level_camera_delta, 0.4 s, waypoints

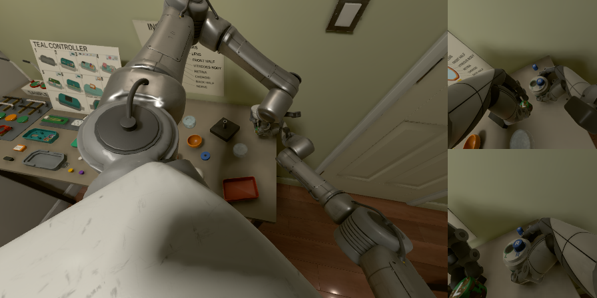R 196 598 565, -75 47 46, 52 0 85, 65, tips 11 6 134, 26 87 135, 7 88 135, -11 47 60. L 150 520 486, 0 100 0, 12 0 -99, 15, tips 16 -35 134, 26 -66 135, 6 -66 135, -11 -47 61. Base. Head 50 54. Camera 626, 0 81 58, 100 0 0

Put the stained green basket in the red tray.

R500501500500500500485t503517500i499491499m500491499r500500500 L447501347500446501485t500492498i499505499m500503499r500500499 B500500500
